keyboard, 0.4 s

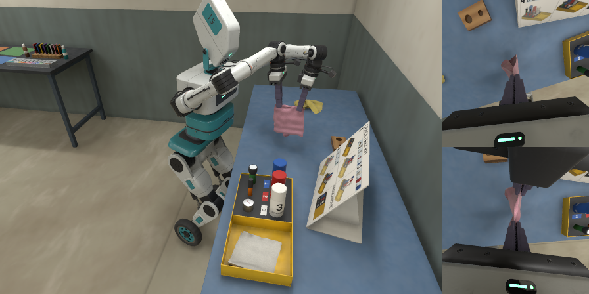R 264 636 1265, 13 99 -5, -40 0 -92, 2. L 352 636 1228, -13 99 5, -39 0 -92, 3. Base. Camera 888, -1 57 82, 100 1 0

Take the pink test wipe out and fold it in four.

R> x2 L> x3 B 0 0 11.2
